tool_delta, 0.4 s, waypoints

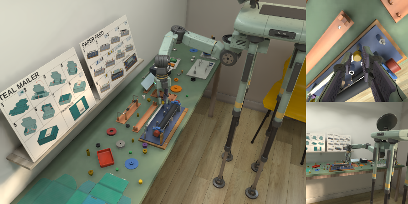R 56 963 1285, 4 99 -12, 94 0 34, 22. Base. Camera 1826, 0 61 80, 100 0 0

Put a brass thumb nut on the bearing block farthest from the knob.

R507488467500500500510 B500500500
